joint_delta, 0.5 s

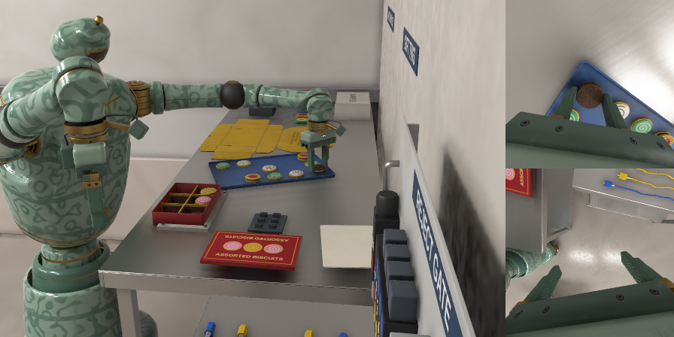R joints 129 31 -87 25 147 -150 10, 641 -437 268, 0 1 -100, 71 -70 -1, 110. L joints 103 48 -88 45 -125 107 -61, 641 496 29, 1 -1 -100, -41 -91 1, 46. Torso joints 180. Base. Camera 1315 -1041 651, -48 80 -35, 86 50 -3

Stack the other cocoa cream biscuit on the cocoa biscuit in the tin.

R500499500497499501498500 L563553492723472583629497 B500500500
